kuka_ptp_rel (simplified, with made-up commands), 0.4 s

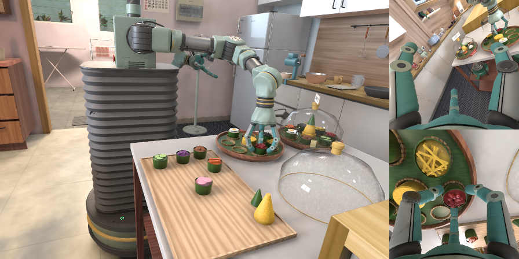R joints 88 2 110 90 -66 -77 50, 426 -540 762, 0 -9 -100, -52 -85 8, 49, tips 0 -31 147, 29 16 147, -29 17 147. L joints 20 27 -19 141 -141 64 -116, 434 27 998, 52 -85 -7, -85 -51 -12, 142, tips 0 82 147, 71 -41 147, -71 -41 147. Torso joints 290. Base. Camera -57 -1217 1110, 29 89 -35, 95 -30 5

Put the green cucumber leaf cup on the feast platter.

R: PTP_REL {A1 3.02, A2 -0.53, A3 -1.77, A4 2.11, A5 -1.73, A6 -2.03, A7 0.06}
R: GRIP(53.1)
R: SET_thumb({thumb_x 0.0, thumb_y -1.1, thumb_z 0.1})
